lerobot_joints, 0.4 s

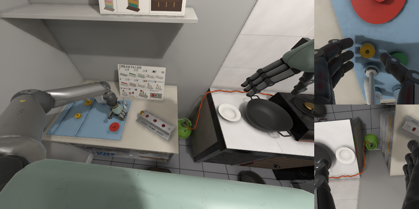R joints 170 46 -147 116 -84 46 46, 409 -343 1361, 0 0 -100, 0 100 0, 126, tips 0 -75 145, 23 74 147, 0 74 147, -23 74 147. L joints 69 48 -99 78 -63 -8 17, 532 351 865, 0 0 -100, 22 98 0, 44, tips 0 32 145, 23 -30 146, 0 -30 147, -23 -30 146. Torso joints 887. Base. Camera 129 8 1605, 60 6 -80, 10 -99 0
{"right_j1.pos": 170.2, "right_j2.pos": 46.0, "right_j3.pos": -146.5, "right_j4.pos": 116.1, "right_j5.pos": -83.5, "right_j6.pos": 46.4, "right_j7.pos": 46.2, "right_grip.pos": 100, "right_thumb_x.pos": 0.0, "right_thumb_y.pos": -75.3, "right_thumb_z.pos": 145.1, "right_index_x.pos": 23.0, "right_index_y.pos": 73.7, "right_index_z.pos": 146.7, "right_middle_x.pos": 0.0, "right_middle_y.pos": 73.7, "right_middle_z.pos": 146.7, "right_ring_x.pos": -23.0, "right_ring_y.pos": 73.7, "right_ring_z.pos": 146.7, "left_j1.pos": 69.3, "left_j2.pos": 47.7, "left_j3.pos": -99.0, "left_j4.pos": 77.6, "left_j5.pos": -62.9, "left_j6.pos": -8.3, "left_j7.pos": 16.5, "left_grip.pos": 35, "left_thumb_x.pos": 0.0, "left_thumb_y.pos": 31.8, "left_thumb_z.pos": 144.7, "left_index_x.pos": 23.0, "left_index_y.pos": -30.0, "left_index_z.pos": 146.4, "left_middle_x.pos": 0.0, "left_middle_y.pos": -29.8, "left_middle_z.pos": 146.7, "left_ring_x.pos": -23.0, "left_ring_y.pos": -29.9, "left_ring_z.pos": 146.4, "t1.pos": 886.6, "forward.pos": 0.0, "left.pos": 0.0, "turn_left.pos": 0.0}

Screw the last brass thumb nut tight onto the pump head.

{"right_j1.pos": 170.2, "right_j2.pos": 46.0, "right_j3.pos": -146.5, "right_j4.pos": 116.1, "right_j5.pos": -83.5, "right_j6.pos": 46.4, "right_j7.pos": 46.2, "right_grip.pos": 100, "right_thumb_x.pos": 0.0, "right_thumb_y.pos": -75.3, "right_thumb_z.pos": 145.1, "right_index_x.pos": 23.0, "right_index_y.pos": 73.6, "right_index_z.pos": 146.8, "right_middle_x.pos": 0.0, "right_middle_y.pos": 73.6, "right_middle_z.pos": 146.8, "right_ring_x.pos": -23.0, "right_ring_y.pos": 73.6, "right_ring_z.pos": 146.8, "left_j1.pos": 67.6, "left_j2.pos": 46.6, "left_j3.pos": -99.4, "left_j4.pos": 75.3, "left_j5.pos": -60.8, "left_j6.pos": -8.4, "left_j7.pos": 15.4, "left_grip.pos": 16, "left_thumb_x.pos": 0.0, "left_thumb_y.pos": 17.3, "left_thumb_z.pos": 144.7, "left_index_x.pos": 23.0, "left_index_y.pos": -15.0, "left_index_z.pos": 146.4, "left_middle_x.pos": 0.0, "left_middle_y.pos": -20.1, "left_middle_z.pos": 146.8, "left_ring_x.pos": -23.0, "left_ring_y.pos": -14.9, "left_ring_z.pos": 146.4, "t1.pos": 886.7, "forward.pos": 0.0, "left.pos": 0.0, "turn_left.pos": 0.0}
